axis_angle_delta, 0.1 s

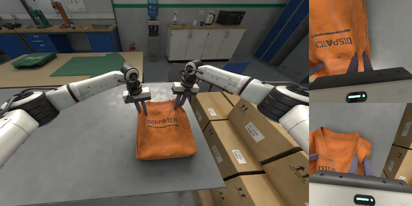R 584 -140 63, -2 14 -99, 8 -99 -14, 17. L 534 63 65, 1 -14 -99, -8 99 -14, 16. Base. Head 0 45. Camera 151 0 532, 71 0 -71, 0 -100 0

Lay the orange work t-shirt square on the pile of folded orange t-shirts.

right position: 0.1 -0.1 0.2; rotation: 1.00 -0.03 0.04 0.1; gripper: 1.7
left position: 0.0 0.1 0.2; rotation: -0.13 0.04 0.99 0.2; gripper: 1.5
head: -0.1 0.0
